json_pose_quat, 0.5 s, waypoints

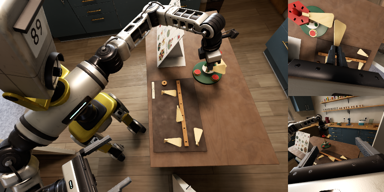R 332 -23 412, 32 94 -7, 94 -31 14, 110. L 370 501 246, 21 8 -97, 64 -77 7, 7. Base. Camera 440 45 793, -37 27 -89, 78 61 -14
{"right": {"position": [0.332, -0.023, 0.412], "rotation": [0.356, -0.562, -0.468, -0.582], "gripper": 0.110}, "left": {"position": [0.370, 0.501, 0.246], "rotation": [0.004, -0.933, -0.343, -0.113], "gripper": 0.007}, "base": [0.000, 0.000, 0.000]}

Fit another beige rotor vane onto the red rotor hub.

{"right": {"position": [0.332, -0.022, 0.412]}, "left": {"position": [0.356, 0.567, 0.266], "rotation": [0.088, -0.763, -0.626, -0.132], "gripper": 0.000}}
